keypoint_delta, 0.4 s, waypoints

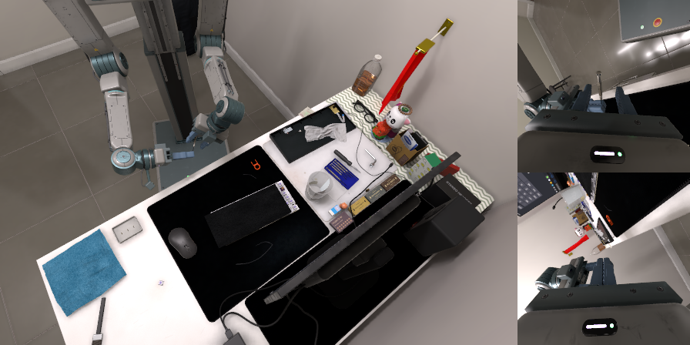R -189 841 494, 91 28 32, -38 86 33, 1. L -173 833 540, -60 80 -5, 80 60 -5, 45. Camera 1720, 5 89 46, 100 -6 0

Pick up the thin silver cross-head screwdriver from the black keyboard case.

R501500500498514492501487506 L508488475
